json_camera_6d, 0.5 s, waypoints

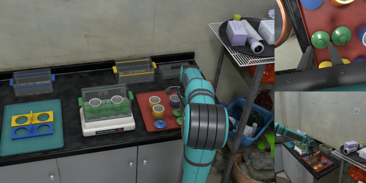R 218 100 1587, -3 76 64, -25 -63 74, 36. Base. Camera 1893, 2 -76 -65
{"arm": {"position": [0.218, 0.100, 1.587], "rotation": [-0.968, 0.140, -0.207, -0.249, -0.630, 0.736], "gripper": 0.036}, "base": [0.000, 0.000, 0.000]}

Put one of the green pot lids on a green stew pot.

{"arm": {"position": [0.216, 0.127, 1.611], "rotation": [-0.968, 0.140, -0.207, -0.249, -0.630, 0.736], "gripper": 0.036}, "base": [0.000, 0.000, 0.000]}
